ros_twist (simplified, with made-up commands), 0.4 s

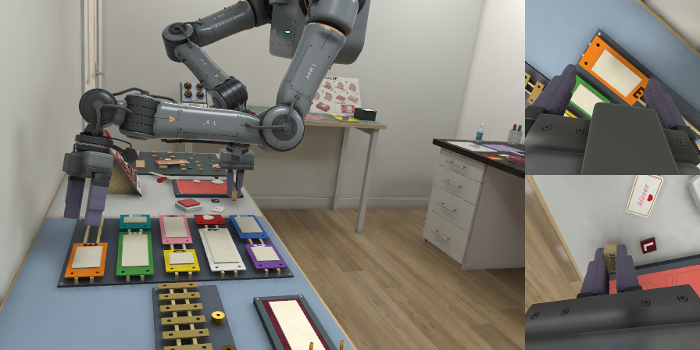R 191 24 854, 0 0 -100, 100 -5 0, 15. L 566 390 927, 13 30 -95, 45 -87 -21, 94. Base. Camera 475 1273 1276, -27 -92 -27, -96 25 10

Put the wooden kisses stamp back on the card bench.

right_twist: {linear: {x: -0.001, y: 0.000, z: -0.025}, angular: {x: 0.00, y: 0.00, z: 0.00}}
right_gripper: {position: 0.008}
left_twist: {linear: {x: 0.000, y: 0.000, z: 0.000}, angular: {x: 0.00, y: 0.00, z: 0.00}}
left_gripper: {position: 0.094}
cmd_vel: {linear: {x: 0.000, y: 0.000}, angular: {z: 0.000}}
